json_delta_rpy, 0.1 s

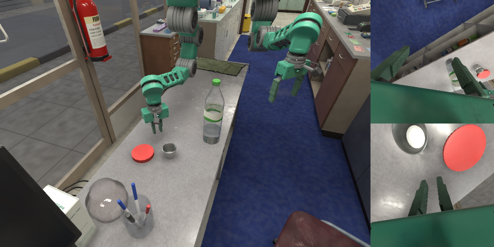R 228 -473 83, 0 0 -100, 4 -100 0, 21. L 475 -17 303, 0 0 -100, 0 -100 0, 104. Base. Camera 958 -649 729, -71 31 -63, 41 91 -1

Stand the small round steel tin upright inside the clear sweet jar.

{"base": {"forward": -1.9, "left": -7.1, "turn_left": 2.4}}
